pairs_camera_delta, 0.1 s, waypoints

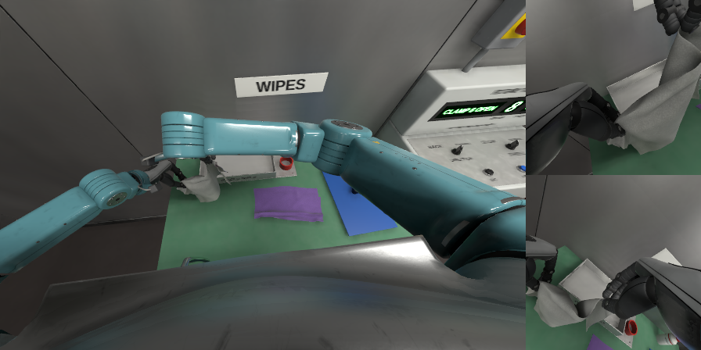R -152 -48 503, 0 52 86, -11 -85 51, 0, tips 16 39 123, 24 53 125, 6 52 125. L -269 24 597, 37 44 81, 11 85 -52, 0, tips 14 -36 126, 24 -50 126, 6 -51 126. Base. Head -7 58. Camera 667, 0 -53 -85

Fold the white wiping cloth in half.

R: position x=-16 y=-15 z=-46 rotation rx=-0.3 ry=+0.2 rz=+0.0 thumb thumb_x=+0 thumb_y=+8 thumb_z=-2 index index_x=-1 index_y=-3 index_z=-1 middle middle_x=+0 middle_y=-4 middle_z=-2 | L: position x=+21 y=+11 z=+5 rotation rx=+1.3 ry=+8.7 rz=-5.4 thumb thumb_x=+2 thumb_y=-18 thumb_z=-6 index index_x=-2 index_y=+8 index_z=-3 middle middle_x=-1 middle_y=+7 middle_z=-3 | base forward=+0 left=+1 turn_left=+0.0 | head pan=+0.2 tilt=+0.0
